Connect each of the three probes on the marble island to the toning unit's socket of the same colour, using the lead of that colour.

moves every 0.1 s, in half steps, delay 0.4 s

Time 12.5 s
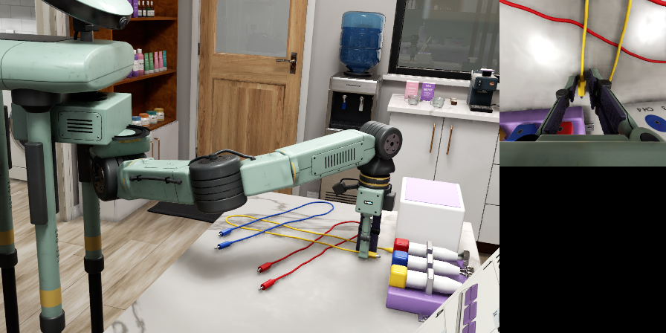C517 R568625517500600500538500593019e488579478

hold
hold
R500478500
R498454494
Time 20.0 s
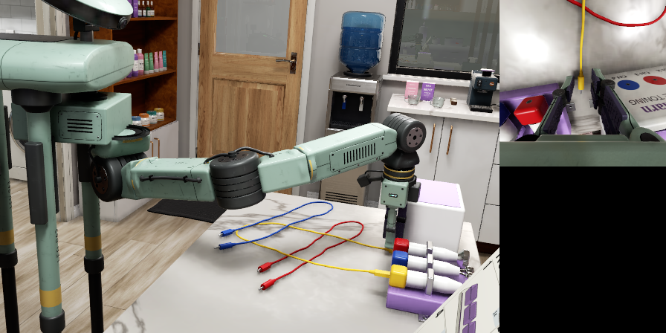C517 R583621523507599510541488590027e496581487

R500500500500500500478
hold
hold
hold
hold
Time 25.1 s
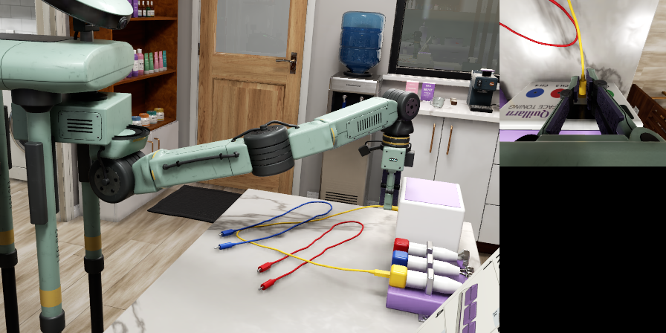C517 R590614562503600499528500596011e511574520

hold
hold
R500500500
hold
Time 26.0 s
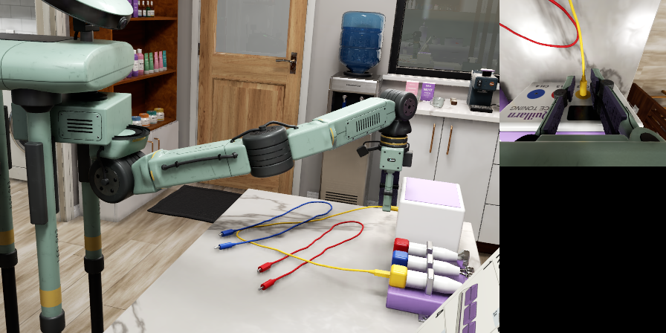C517 R590614562503600499528500596027e511574518

R502498501
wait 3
R490476501500506500504
R477454498500512500500
R454450478500526500500
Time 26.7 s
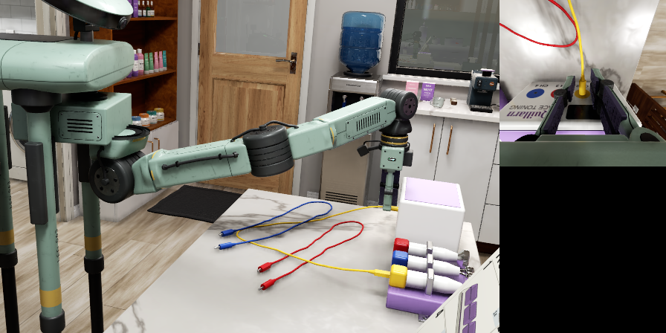C517 R590614562503600499528500596027e511574519

R437468453501542502500
R427486433501554502500
R419494425501560504500
R416498424501560504500
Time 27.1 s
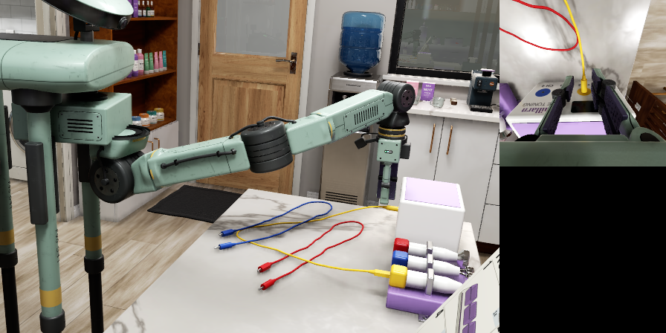C517 R587608562504600499534500594031e510571518

R416500424501560504500
R418500423501560502500
R416500422501562504500e416480424
R416500422501562504500
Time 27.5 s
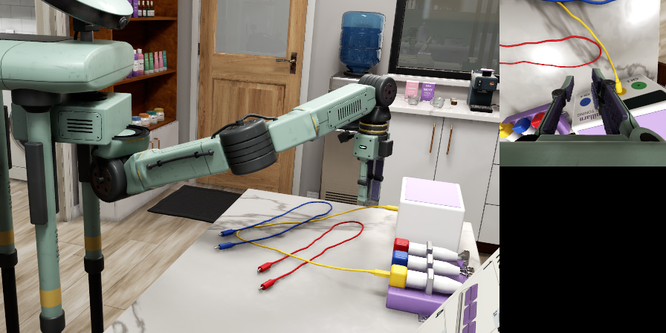C517 R571605548503600498567499574031e500567500

R416502422501562504500
R416508424501562502500
R419514425502560501500
R419522425502562501500
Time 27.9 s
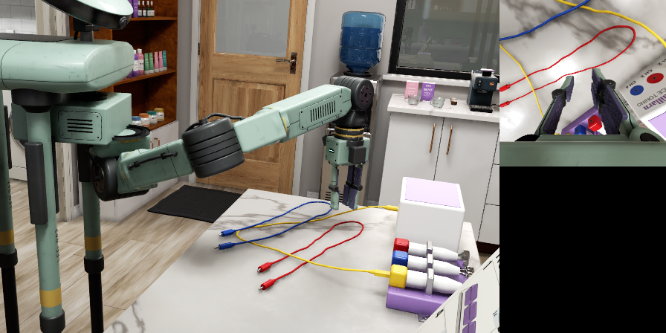C517 R554605532501600498592499539031e485564482

R422528431502560501500
R426534436501560502500e414528460
R434536442501558502500e426538465
R447534451501552502500e431520478
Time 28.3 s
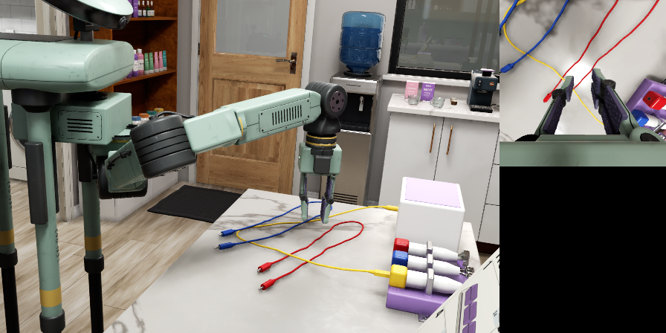C517 R537607516501600499600499496031e464561470

R453530459501546502500e436506487
R462524469501532502500
R470520475501520502500
R484512486500508500500
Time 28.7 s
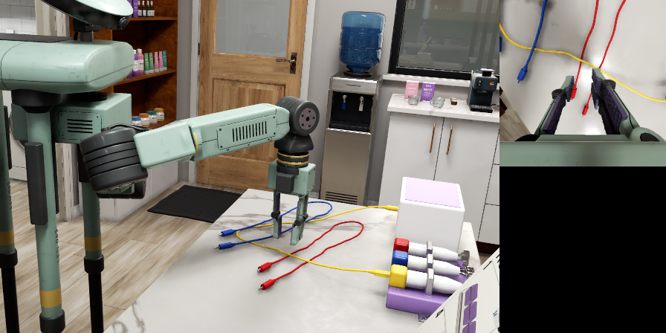C517 R522614503501600500589499455031e445566461

hold
hold
hold
R502516499500500500492
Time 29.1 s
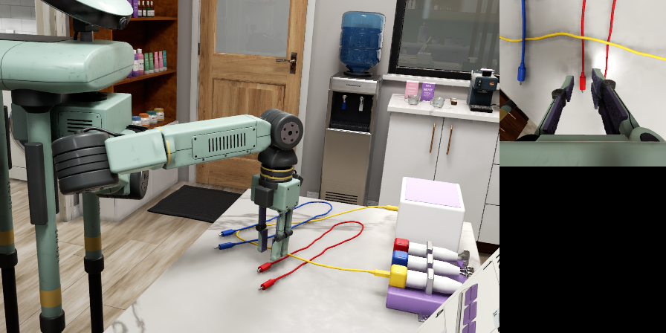C517 R514618497500600500578500437031e434567459

R501532498
R499534498500498500500
R499524498
R499514498
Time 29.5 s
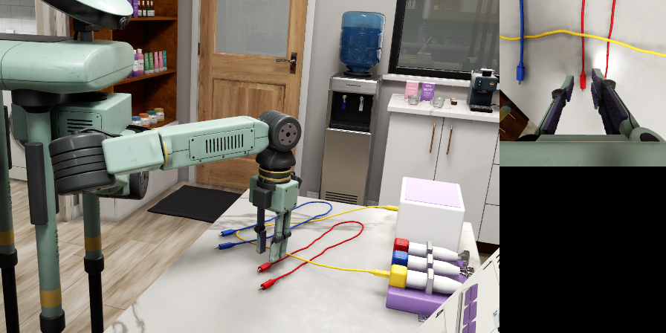C517 R514619497500600500578500437031e433567459

hold
hold
R500498500500500500478
hold
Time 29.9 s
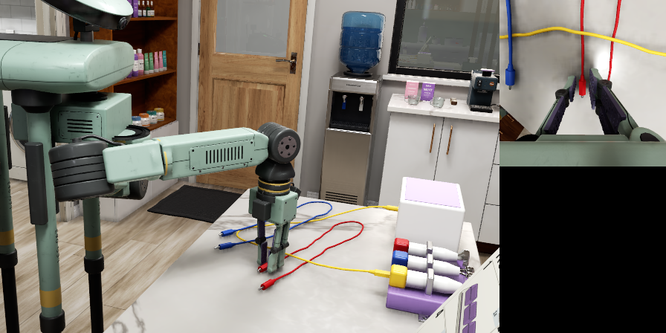C517 R514625497500600500578500438023e433570458

R500500500
hold
hold
hold
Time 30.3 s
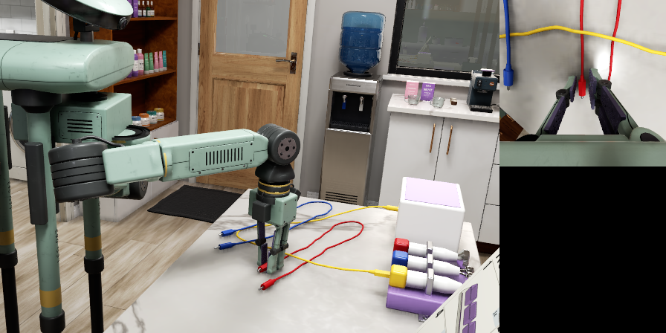C517 R514625496500600500578500438019e433571458

hold
hold
R500480500500494500500
R502460501500486500500
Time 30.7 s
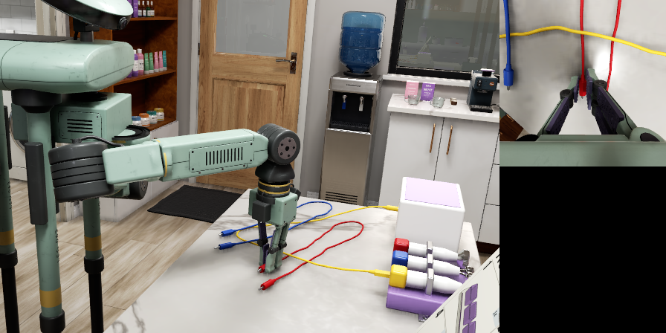C517 R514625496500600500578500438011e433570458

R509450502500472500500
R516450506501456502500
R532454510500446500500
R548460514500440500500
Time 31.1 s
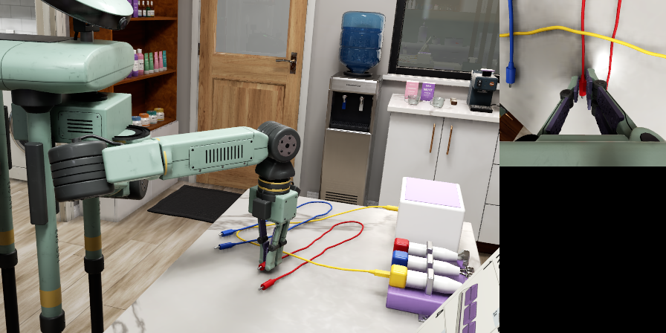C517 R514623497500600500580500440011e433570458

R559472517500438500500
R566480521500438500500
R568488520499440498500
R570494520499440498500
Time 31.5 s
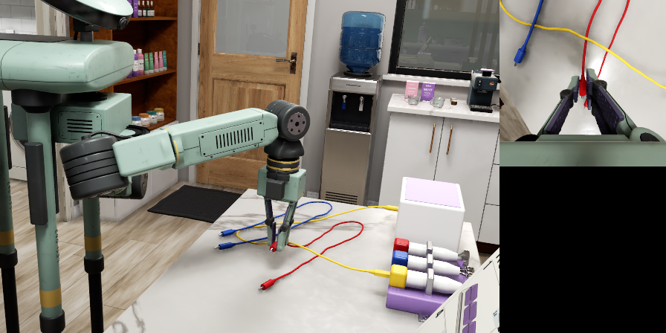C517 R519613498500600500595500469011e438569459

R570498520499440498500
R571500522499438498500
R568502520499438498500e565504530
R566502519499440498500e551482533
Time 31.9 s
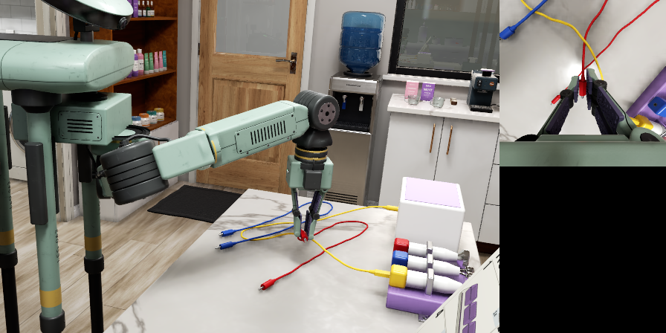C517 R533609502499600500599501513011e454570461

R563502516499440498500e547482534
R560504512499438498500e548498530
R554508508501440498500
R547510503501442498500
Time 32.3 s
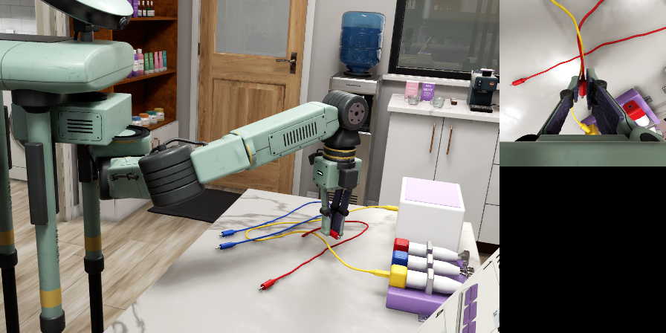C517 R547609506499600500584501554011e468573467

R539514497499448498500
R534516495499458498500
R531518491500474500500
R527516492500488500500
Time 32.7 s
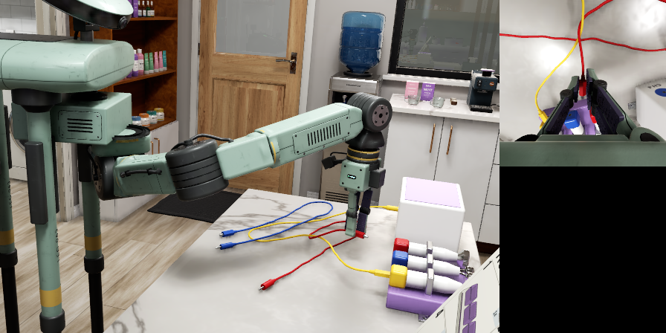C517 R559610508499600500553500585011e478572473

R517512495
R506504498
hold
hold
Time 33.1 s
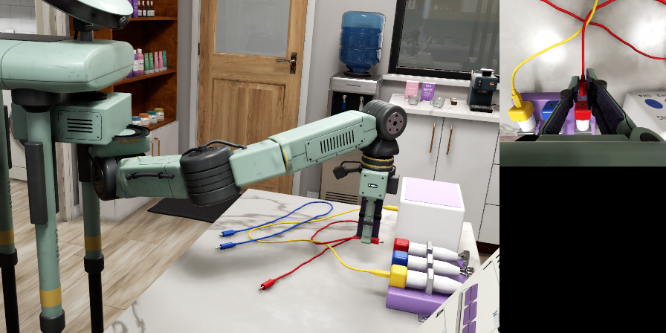C517 R566613507499600500530500595011e484575477

R507500496500498500500
R515500494
R519500493500498500500
R517500495
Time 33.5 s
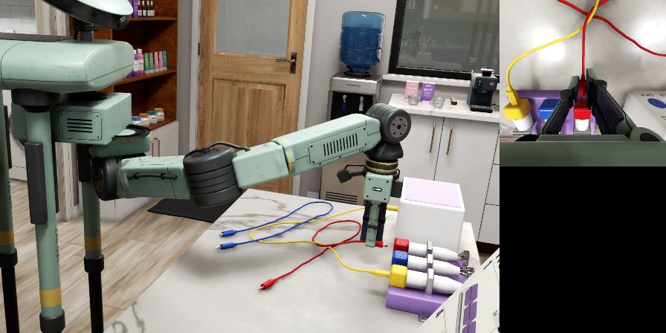C517 R568614507500600500529500596011e485576477

R517500495
R519500495498500499500
R521500492
R525500493
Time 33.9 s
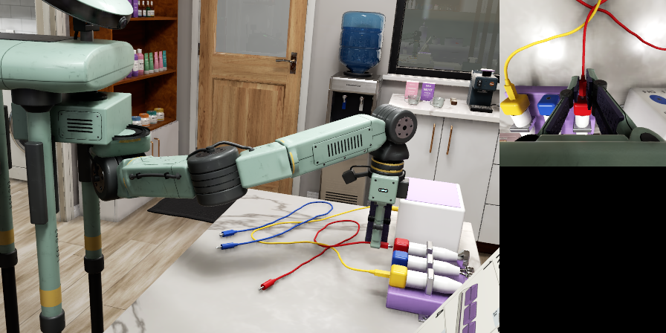C517 R571614506499600501527500596011e487576479

hold
hold
R506500498
R498500501
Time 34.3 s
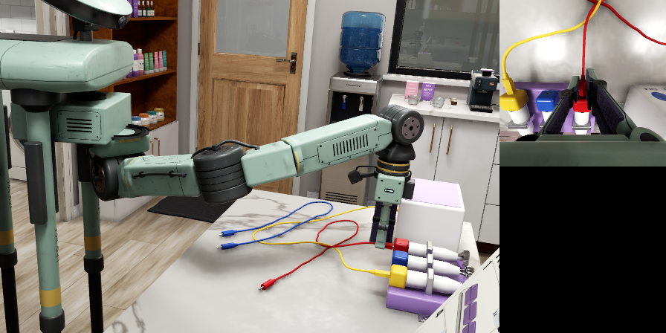C517 R573614505498600500527501596011e490576482

R496498501
hold
hold
R498498501500500500515
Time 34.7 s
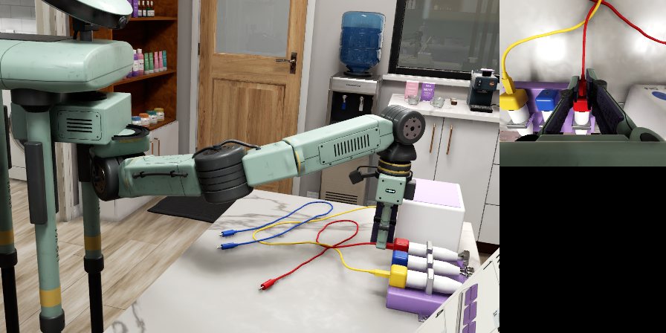C517 R573614505498600500527501596011e490576482

hold
hold
hold
hold
hold
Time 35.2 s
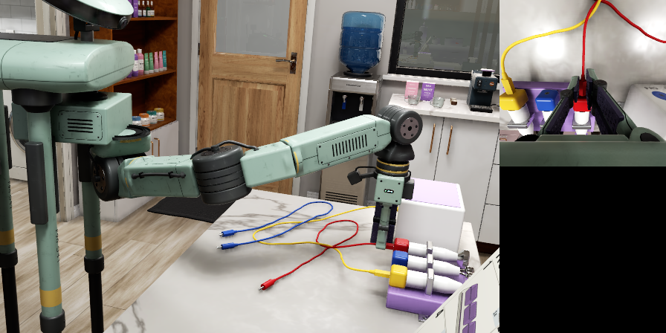C517 R573614505499600500527500596011e489576481

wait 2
R492478500500504500504
R484458501500512500500
R470454496500528500500
R457468487500542500500
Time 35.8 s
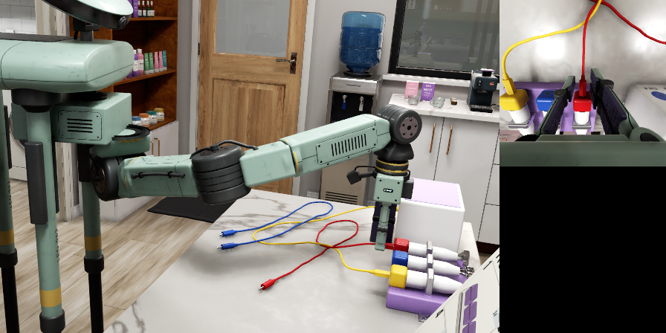C517 R573614505499600500527500596026e489576481

R445482476500552500500
R437490468500558500500
R434496467500560500500
R436500466501560502500
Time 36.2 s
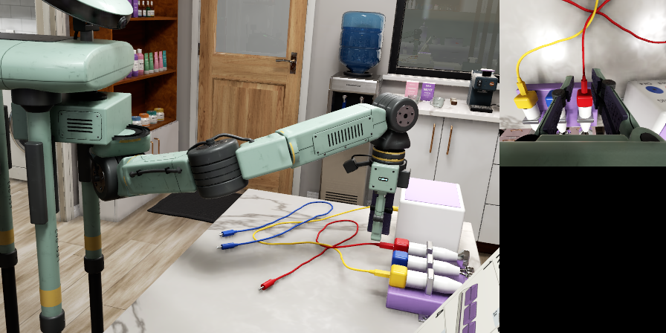C517 R569608505500600500537500593030e486572480

R434504467502562501500
R434508467502562501500
R432512467501560502500
R435514469501560502500
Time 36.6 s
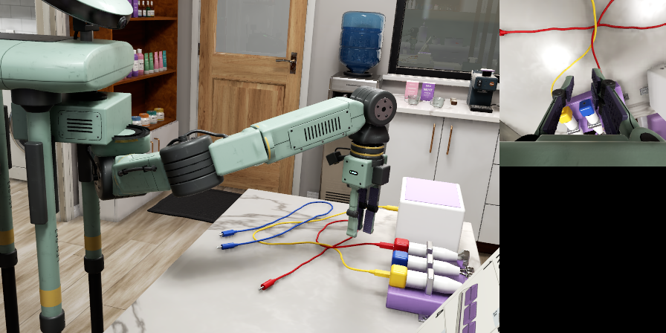C517 R557605499501600499570500571030e474570472

R437518470501560502500
R437522470501560502500
R443524475500560500500
R445524476500560500500
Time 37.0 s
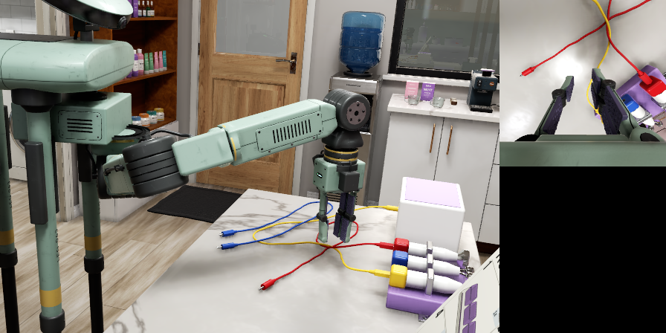C517 R543607492500600500594500534030e460568464

R455522480501558502500
R459522480501558502500
R464520483501554502500e455486502
R467518485500546500500
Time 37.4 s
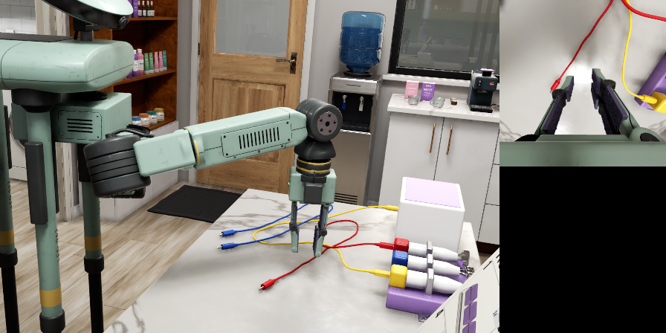C517 R530611486501600500600499491030e445568460

R469516486500532500500
R474514489500518500500
R483510492501508502500
hold
